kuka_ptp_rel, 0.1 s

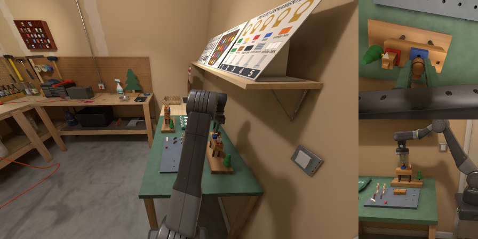R joints 20 45 50 0 85 56, 627 -269 233, 0 1 -100, 97 24 0, 21. Torso joints 483. Base. Camera -76 -4 693, 88 -2 -47, -2 -100 0

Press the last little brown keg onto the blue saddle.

PTP_REL {A1 0.02, A2 0.07, A3 -0.14, A4 0.00, A5 0.07, A6 -0.02}
GRIP(0.1)
